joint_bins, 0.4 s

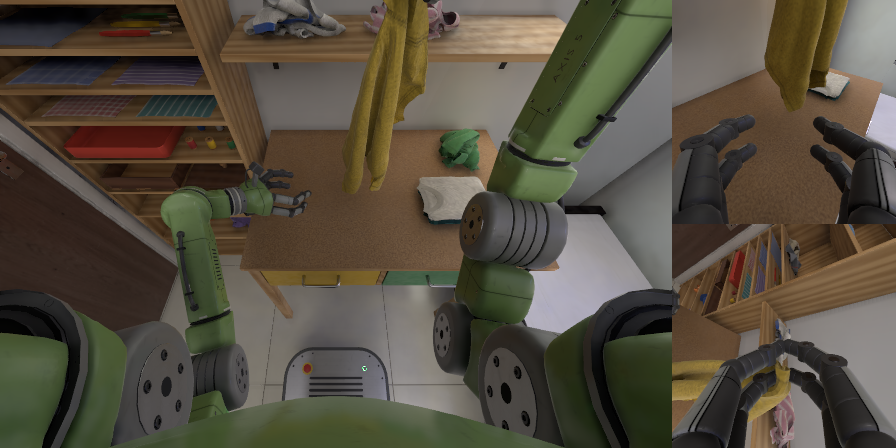R joints 11 24 95 45 96 -122 46, 552 -85 1435, 67 68 -29, 40 0 92, 0, tips 18 -4 146, 18 5 147, -18 9 145, -18 -8 145. L joints 16 -42 81 78 87 -100 64, 517 105 1023, 57 -70 -43, -78 -63 0, 64, tips 19 40 146, 18 -40 147, -18 -40 147, -18 40 146. Torso joints 676. Base. Head 0 57. Camera 97 -1 1510, 54 0 -84, 0 -100 0

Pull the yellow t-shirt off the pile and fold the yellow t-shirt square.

127 130 125 127 126 130 126 0 128 128 128 128 128 128 128 128 128 128 128 128 127 131 127 125 127 129 128 130 128 128 128 128 128 128 128 128 128 128 128 128 128 90 126 129 128 128
